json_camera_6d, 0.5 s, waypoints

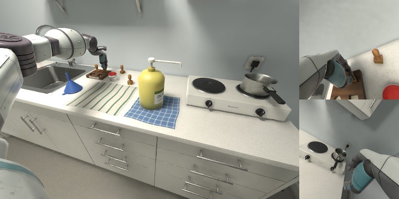R 515 -36 250, 7 71 70, 40 -67 63, 39, tips 21 28 153, 30 88 155, 6 88 154. L -378 -271 982, -3 77 63, 0 63 -77, 4, tips 22 -47 152, 30 -68 154, 5 -74 154. Base. Head 34 36. Camera 1333, 0 -81 -59
{"right": {"position": [0.515, -0.036, 0.250], "rotation": [-0.914, -0.239, 0.328, 0.400, -0.666, 0.630], "gripper": 0.039, "thumb": [0.021, 0.028, 0.153], "index": [0.030, 0.088, 0.155], "middle": [0.006, 0.088, 0.154]}, "left": {"position": [-0.378, -0.271, 0.982], "rotation": [0.999, 0.024, 0.023, 0.003, 0.634, -0.773], "gripper": 0.004, "thumb": [0.022, -0.047, 0.152], "index": [0.030, -0.068, 0.154], "middle": [0.005, -0.074, 0.154]}, "base": [0.000, 0.000, 0.000], "head": [0.587, 0.626]}

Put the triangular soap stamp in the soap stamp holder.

{"right": {"position": [0.515, -0.036, 0.250], "rotation": [-0.914, -0.239, 0.328, 0.400, -0.666, 0.630], "gripper": 0.040, "thumb": [0.021, 0.028, 0.153], "index": [0.030, 0.088, 0.155], "middle": [0.006, 0.089, 0.154]}, "left": {"position": [-0.378, -0.266, 0.986], "rotation": [0.999, 0.023, 0.024, 0.003, 0.635, -0.773], "gripper": 0.000, "thumb": [0.022, -0.054, 0.150], "index": [0.030, -0.065, 0.152], "middle": [0.006, -0.068, 0.151]}, "base": [0.000, 0.000, 0.000], "head": [0.587, 0.626]}
